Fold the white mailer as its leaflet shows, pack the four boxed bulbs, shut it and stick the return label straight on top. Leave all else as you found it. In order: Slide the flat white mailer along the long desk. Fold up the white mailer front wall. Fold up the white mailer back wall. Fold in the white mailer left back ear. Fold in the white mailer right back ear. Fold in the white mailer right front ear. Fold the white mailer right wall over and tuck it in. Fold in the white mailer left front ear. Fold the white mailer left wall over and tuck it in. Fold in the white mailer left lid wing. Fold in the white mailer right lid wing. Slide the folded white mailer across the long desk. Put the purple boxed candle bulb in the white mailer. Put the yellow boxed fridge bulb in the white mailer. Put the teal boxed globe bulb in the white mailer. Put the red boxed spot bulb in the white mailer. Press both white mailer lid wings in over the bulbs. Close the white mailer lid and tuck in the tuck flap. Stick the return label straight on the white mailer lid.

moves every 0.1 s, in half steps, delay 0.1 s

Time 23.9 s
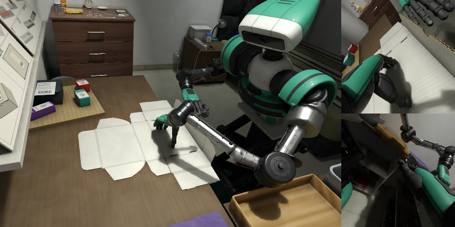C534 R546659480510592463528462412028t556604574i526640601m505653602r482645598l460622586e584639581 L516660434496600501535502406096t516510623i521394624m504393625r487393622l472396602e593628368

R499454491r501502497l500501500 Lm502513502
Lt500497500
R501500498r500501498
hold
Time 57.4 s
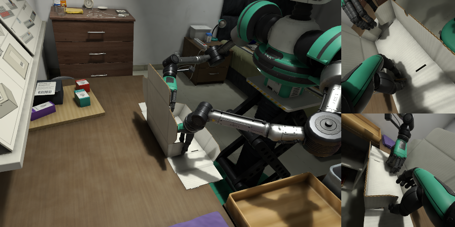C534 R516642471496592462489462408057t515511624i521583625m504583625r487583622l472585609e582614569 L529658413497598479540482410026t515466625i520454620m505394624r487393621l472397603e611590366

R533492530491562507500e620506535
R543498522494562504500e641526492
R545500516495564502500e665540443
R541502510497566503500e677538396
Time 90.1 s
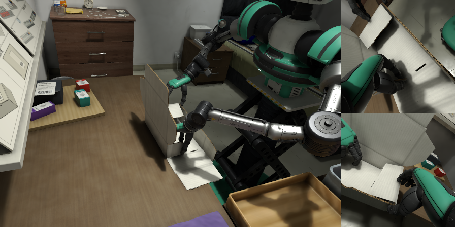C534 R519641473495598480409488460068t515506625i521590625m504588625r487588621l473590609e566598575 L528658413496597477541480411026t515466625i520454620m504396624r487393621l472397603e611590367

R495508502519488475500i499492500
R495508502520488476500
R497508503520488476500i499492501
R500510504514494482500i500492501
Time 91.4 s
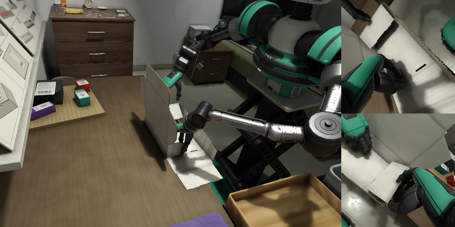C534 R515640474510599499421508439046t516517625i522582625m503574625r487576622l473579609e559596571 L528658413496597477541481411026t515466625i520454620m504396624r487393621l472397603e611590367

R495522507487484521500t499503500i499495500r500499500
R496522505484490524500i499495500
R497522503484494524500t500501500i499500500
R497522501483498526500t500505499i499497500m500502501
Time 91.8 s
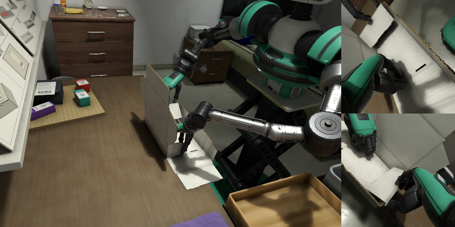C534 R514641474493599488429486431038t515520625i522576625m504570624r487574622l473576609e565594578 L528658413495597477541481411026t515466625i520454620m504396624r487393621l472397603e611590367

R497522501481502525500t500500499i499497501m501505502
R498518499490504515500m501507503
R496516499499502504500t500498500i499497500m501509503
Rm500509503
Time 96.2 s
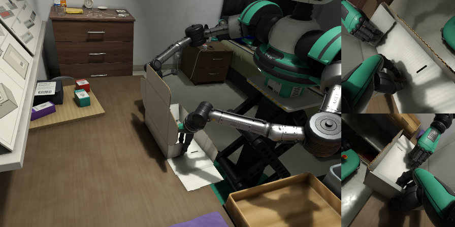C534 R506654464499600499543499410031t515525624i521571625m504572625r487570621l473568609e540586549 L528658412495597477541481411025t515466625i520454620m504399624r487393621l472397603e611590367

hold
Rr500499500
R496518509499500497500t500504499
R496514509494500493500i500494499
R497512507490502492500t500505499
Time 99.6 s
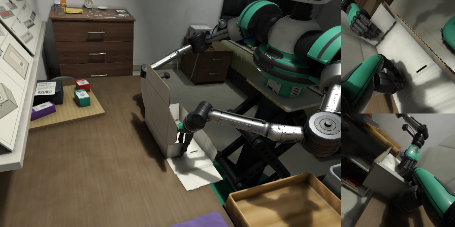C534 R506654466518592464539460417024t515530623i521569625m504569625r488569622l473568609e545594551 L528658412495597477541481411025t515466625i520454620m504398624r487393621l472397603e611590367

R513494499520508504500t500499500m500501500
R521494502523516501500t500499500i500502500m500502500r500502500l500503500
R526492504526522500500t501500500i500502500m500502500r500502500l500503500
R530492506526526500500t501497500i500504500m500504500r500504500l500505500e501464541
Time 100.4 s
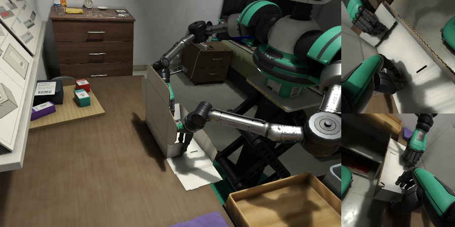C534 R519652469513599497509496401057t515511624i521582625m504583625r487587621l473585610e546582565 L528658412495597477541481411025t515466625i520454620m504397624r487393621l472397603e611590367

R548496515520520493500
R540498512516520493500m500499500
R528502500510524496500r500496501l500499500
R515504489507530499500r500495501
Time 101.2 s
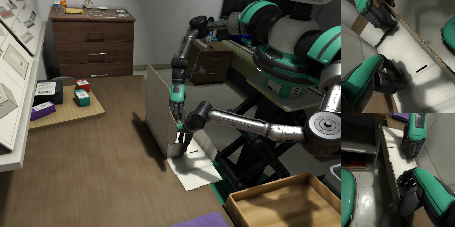C534 R527652468519598504473509404058t515510624i521583625m504583625r487584622l473585609e546580567 L528658412495597477541481411025t515466625i520454620m504397624r487393621l472397603e611590367

R487500495t500501501
Rt500502501l498500500
hold
Rt500503500
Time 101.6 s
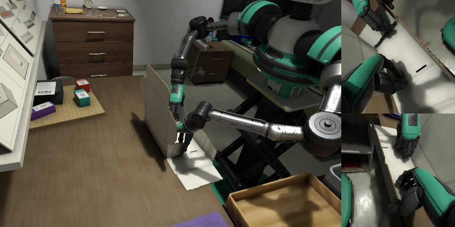C534 R526651467519598503471509405059t515509625i521583625m504583625r488584622l473585609e546580566 L528658412495597477541481411025t515466625i520454620m503397624r487393621l472397603e611590367

Ri500499500r500497500l499498500
R494502498t500507500i500496500m500498500r500494500
R489502496t500510500i500494500m500497500
R488500497500506500500t500507500i500497500m500498500r500499500l500498500
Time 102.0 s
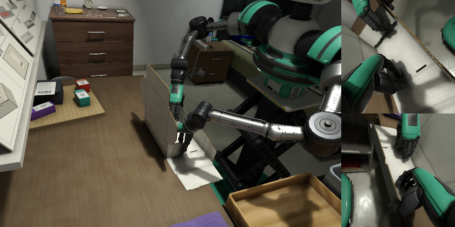C534 R525652467519598503471509405052t516513625i521579626m504582625r488579622l473583609e546580566 L528658412495597477541481411026t515466625i520454620m503397624r487393621l472397603e611590367

R492500499500514500500t499505500i500497500m500497500r500499500e499494502
R495502502502516501500i500498500m500496500e499492502
R494500504503516503500l499498501
R495500502503514503500i500498500
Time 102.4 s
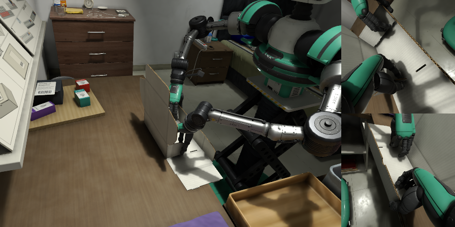C534 R524651467517598502461509408045t516517625i521576626m504577625r488579622l474584609e546579566 L528658412495597477541481411026t515466625i520454620m503396624r487393621l472397603e611590367

R495500502503512503500m500498500
R497500501501508503500l498499500
R497500501l498500500
Ri500499500m500499500
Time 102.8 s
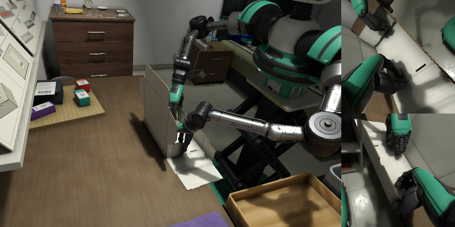C534 R523651467516599502456509411042t515517625i521574626m504575625r488579622l474584609e546579567 L528658412495597477541481411026t515466625i520454620m503396624r487393621l472397603e611590367

Rl498499500
hold
L503508499493500495500
Rl498498501 L500506500490500494500
L500504500488500491500
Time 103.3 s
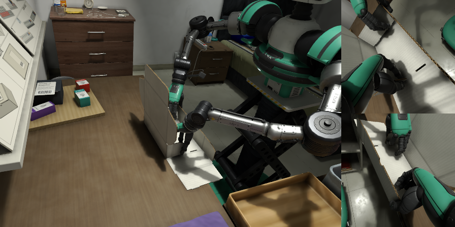C534 R523651467516599502456509411042t515517625i521574626m504575625r488579622l475584609e546579567 L528657413497596474541477412026t515466625i520454620m503396624r487393621l472397603e610589367

L502504501488500491500
Rl498499500 L502506501491500494500
Rl498500500
hold
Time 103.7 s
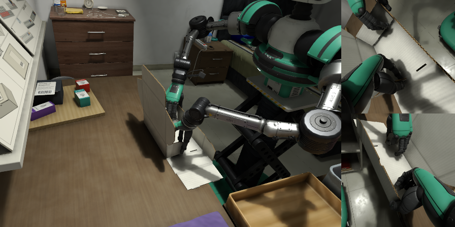C534 R523651467516599502456509411042t515517625i521574626m504575625r488579622l474584609e546579567 L528657413498596471541474412026t515466625i520454620m503396624r487393621l472397603e608589368

Rl498499500
R500500500500500500500
R504500501500488500500t500500499i500501500
R505500504500476500500t500499500i500502500m500502500l498497501 L503510497
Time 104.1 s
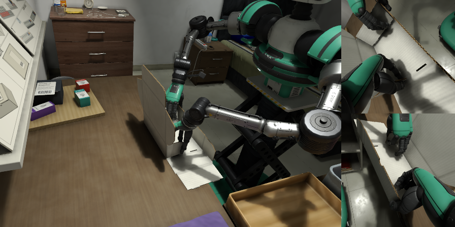C534 R524651467515599503459509409042t515517625i521574626m504575625r488579622l474584609e546579567 L528657413498596471541474412026t515466625i520454620m503396624r487393621l472397603e608589368

R504502506501480498500i500503500m500503500l499496501
R500502506501494498500i500503500
R497502507t499499500l499497500
R495502507l499496500
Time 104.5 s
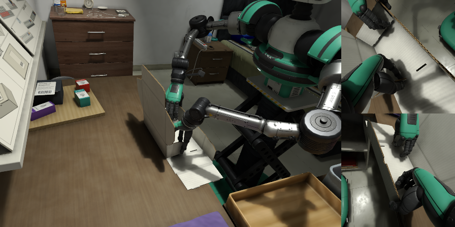C534 R524651468515599504467509406047t515516625i521578626m504578625r488579622l473583609e546578567 L528657413498596471541475412026t515466625i520454620m504395624r487393621l472397603e608589368

R496500505500502500500
Rl498496500
Rl498496500
hold
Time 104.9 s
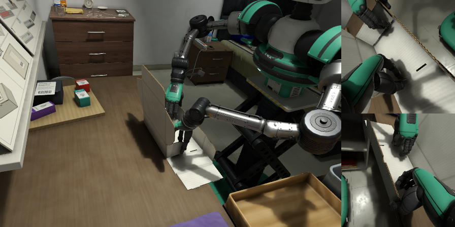C534 R524651469515599504466509406047t515515625i521578626m504578625r488579622l473581609e546578567 L528657413498596471541475412026t515466625i520454620m504395624r487393621l472397603e608589368

Rl498496501
hold
R497500503500508500500l498496501
R497500503500514500500
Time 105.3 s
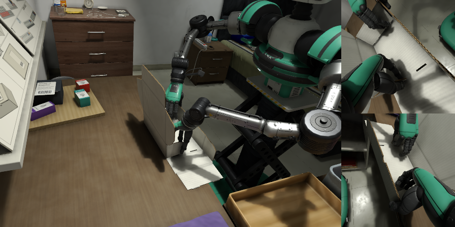C534 R523651469515599504465509407047t515515625i521578626m504578625r488579622l473580609e547578568 L528657413498596472541475412026t515466625i520454620m504395624r487393621l472397603e608589368

R495500502500516500500t499501499
R495500502500516500500l498497500
R495500502500518500500
R495500502500518500500
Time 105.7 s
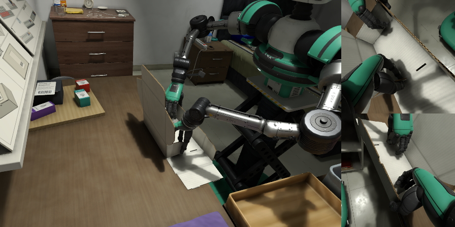C534 R523651469516599502455509411046t514516624i521578626m504578625r488579622l473580609e547579568 L528657413498596472541475412027t515466625i520454620m503395624r487393621l472397603e608589368

R494500504500512500500t501500501l497497501
hold
R497500503
Rl496497500
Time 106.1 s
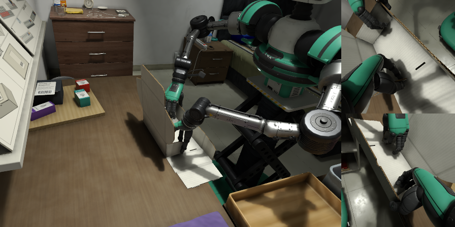C534 R523651469516599501451509413047t515516625i521578626m504578625r488579622l473580609e547579568 L528657413498596472541475412027t515466625i520454620m503393623r487393621l472397603e608589368

hold
R500502506500490500500
R504502512500476500500l496498501
R502500516501468498500l496498501
R499500519501464498500
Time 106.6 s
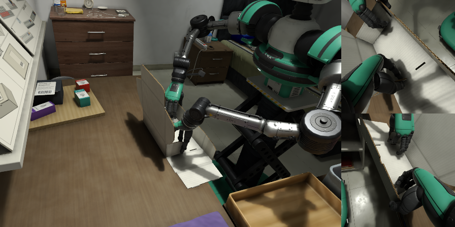C534 R523651471515599505469509405046t515516625i521578626m504578625r488579622l470580610e547578569 L528657413498596472541475412027t515466625i520454620m503393623r487393621l472397603e608589368

R493502517501464498500l498497500
R488502514499466497500
R480502507497470501500l500497500
R472502500497478503500e489500485
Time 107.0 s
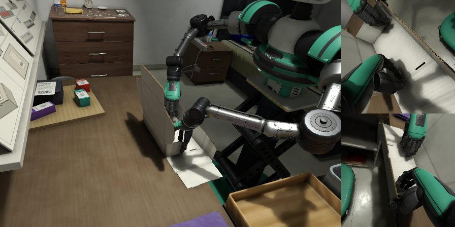C534 R521652474514599507490509401046t515516625i521578626m504578625r488579622l470579610e547578568 L528657413498596472541475412027t515466625i520454620m503393623r487393621l472397603e608589368

R476502495497488501500
hold
R496500500500500500500l499499500
R497500501
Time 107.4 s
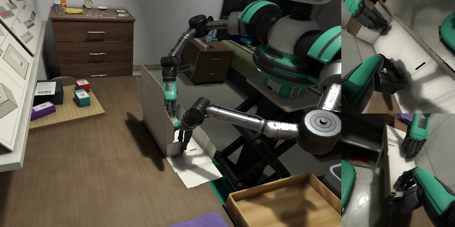C534 R518652473512599507496507400046t515516625i521578626m504578625r488579622l472579610e545578566 L528657413498596472541475412027t515466625i520454620m503393623r487393621l472397603e608589368

Rt500502500i500498500m500499500r500498500l500498500
R489502496499496502500t500505500i500495500m500495500r500495500l501499500
R478504489497488503500i500495500r500495500
R473506487493484506500t500505500i500495500m500495500r500495500
R473506487491482507500t500505500i500494500m500495500r499500500l499500500
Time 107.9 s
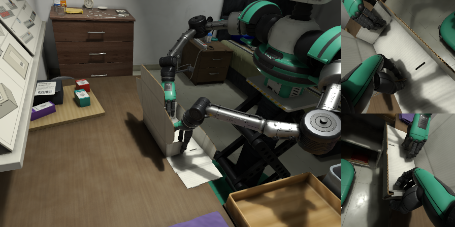C534 R515652471509599505504505400036t515521625i521572626m504573625r488574622l473578609e544579563 L528657413498596472541475412027t515466625i520454620m503393623r487393621l472397603e608589368

R474506490490476509500t500505500i500494500m500495500r500501500
R474508490490472509500t499505500i500494500m500495500l500501500
R473510491490470504500t499505500i500494500m499500500
R473508493490468503500t500505500i500494500m500501500
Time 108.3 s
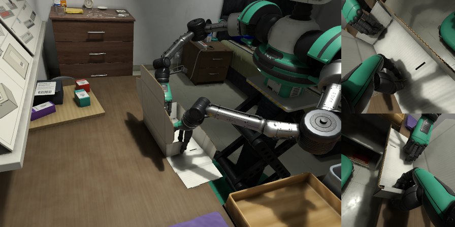C534 R510654469503600500521499402026t515526625i521566626m504569625r488575622l473579609e543583558 L528657413498596471541475412027t515466625i520454620m503393623r487393621l472397603e608589368

R476508495488466502500t500505500i500499500l500501500
R478506496486466499500t500505500
R480504501483478495500t500505499
R484504502481492493500t501512496i500490497m500496499r500498499
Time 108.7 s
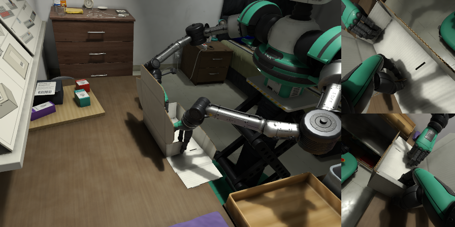C534 R505655468505599491544489411022t515531625i521566626m504570625r488575622l473580609e542587552 L528657413498596472541475412027t515466625i520454620m503393623r487393621l472397603e608589368

R490504504482500491500t503525489i499481494m500492497r500496499
R493502506484502491500t504536481i499474490m500489496r500494499l500499500
R497498503486500492500i499479491e502504501
R498496499489500496500i498480492m500495499r500496499
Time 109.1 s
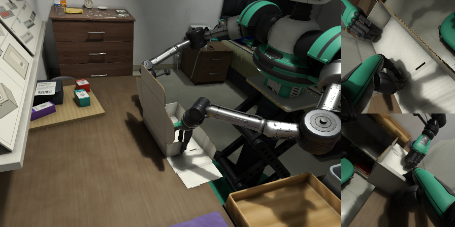C534 R503656469511597478543475413004t516542621i522559625m504562622r488571621l473579609e543590551 L528657413498596472541475412026t515466625i520454620m503395623r487393621l472397603e608589368

R498496499494500498500t503528485i497479491r500496499l500499500
Ri498478491m500495499
Rt505529484i500477490m500494498l500499500
Rr500498500l500499500
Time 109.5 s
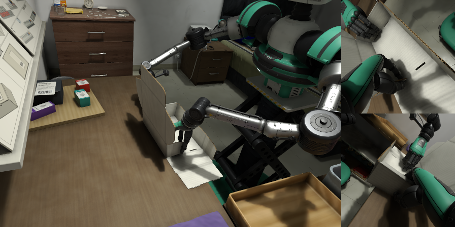C534 R503656469512596475543472414003t514542622i519560625m504561623r488566620l473578609e543590551 L528657413498596472541475412026t516466625i520454620m503395623r487393621l472397603e608589368

hold
hold
Rt500531483r500498500l500499500
R501498503502498501500 Lt501489497i500507496
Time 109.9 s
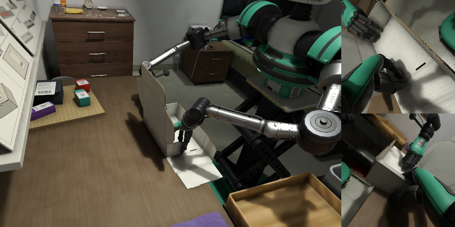C534 R503656469512596475543472414003t520541622i530558625m504560623r488565620l473578609e543590551 L528657413498596472541475412026t516466625i520454620m503395623r487393621l472397603e608589368

R502498501511498504500 Lt500498499i500501499m500500501l500499500
R503498497520500508500i490477489m501495497r500498500l500499500 Lt500501500i500499500m500499500
R503498497525500512500 Lt500501500i500498500m500498500l500499499
R504498495525498512500 L501494496t500501500i500498500m500497500l500498499
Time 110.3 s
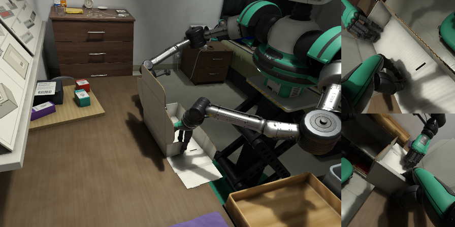C534 R503656469506599488544487411003t516541622i522559625m504561623r488562620l473576609e541587552 L528657413498596471541474412029t515468625i519453620m503395623r487393621l472396602e608589368

R502500494525498512500m500493497r500498500l500499500 L501450498495500496500t500502500i500497501m501496501l500499500
R502500494522500511500 L498410506498498499500t500511500i500486503
L499400523503490503500t500519499i501473504m501500501
L500422549506476507500t500518499i501472504m500502501
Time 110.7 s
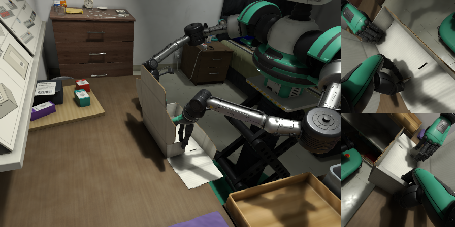C534 R503655468499600502544502410003t514541622i520558625m504560622r488561620l473576609e539584550 L528645414499596471542474413042t515474625i519444622m504391624r487393621l472395602e608585366

Rt506532482i499477490r500498500l500499500 L499462579512462513500i501480502e494498504
L497490598516452519500i501490501
L498502607517448522500m500501501
L499502610519446523500
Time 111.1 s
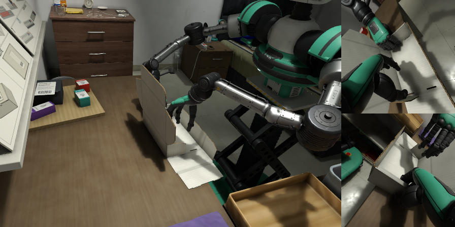C534 R503655468499600502544502410003t515540623i522558625m504559622r488560621l473575609e540584550 L527638435495598480572489431069t515489624i521418626m504393625r487393621l472395602e606588369

Rr500497499l500499500 L501500610519446523500i500499500m500501500
L501502610519446523500m500503500
L499502611519448523500m500504500l500501501
Rl500498500 L499506601518452520500m500504500l500502501
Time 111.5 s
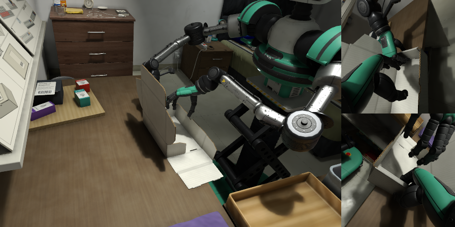C534 R503655468499600502544502410003t515540623i522558625m504559622r488560620l473574609e540584550 L527638456487599489592508460068t515489624i521417626m504395625r487393621l472395602e601601382

L497518578511466515500m501500500r500502500l500503502
L496526552507482509500r502502500l500503501
R503500493 L500522532m501496500r507501500l501501501
Rt505532483l500498500 Lm501497499r511501500l503502501
